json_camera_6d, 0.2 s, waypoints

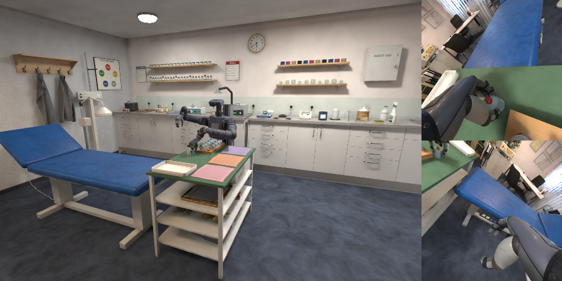R -370 -173 2618, 1 97 24, -55 21 -81, 57, tips 15 11 124, 24 83 125, 6 83 125, -10 40 66, -21 39 60. L -167 101 2074, 1 97 24, 93 -10 35, 25, tips 15 -27 124, 24 -68 125, 6 -66 126, -10 -41 61, -21 -40 54. Base. Camera 625, -1 -97 -24
{"right": {"position": [-0.370, -0.173, 2.618], "rotation": [0.835, 0.128, -0.536, -0.551, 0.206, -0.809], "gripper": 0.057, "thumb": [0.015, 0.011, 0.124], "index": [0.024, 0.083, 0.125], "middle": [0.006, 0.083, 0.125], "ring": [-0.010, 0.040, 0.066], "little": [-0.021, 0.039, 0.060]}, "left": {"position": [-0.167, 0.101, 2.074], "rotation": [-0.365, -0.218, 0.905, 0.931, -0.096, 0.352], "gripper": 0.025, "thumb": [0.015, -0.027, 0.124], "index": [0.024, -0.068, 0.125], "middle": [0.006, -0.066, 0.126], "ring": [-0.010, -0.041, 0.061], "little": [-0.021, -0.040, 0.054]}, "base": [0.000, 0.000, 0.000]}

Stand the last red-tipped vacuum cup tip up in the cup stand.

{"right": {"position": [-0.370, -0.173, 2.618], "rotation": [0.834, 0.128, -0.536, -0.551, 0.206, -0.809], "gripper": 0.057, "thumb": [0.015, 0.011, 0.124], "index": [0.024, 0.083, 0.125], "middle": [0.006, 0.083, 0.125], "ring": [-0.010, 0.040, 0.066], "little": [-0.021, 0.039, 0.060]}, "left": {"position": [-0.167, 0.097, 2.073], "rotation": [-0.356, -0.217, 0.909, 0.934, -0.094, 0.344], "gripper": 0.011, "thumb": [0.016, -0.041, 0.121], "index": [0.023, -0.061, 0.123], "middle": [0.006, -0.059, 0.123], "ring": [-0.010, -0.041, 0.059], "little": [-0.021, -0.040, 0.053]}, "base": [0.000, 0.000, 0.000]}
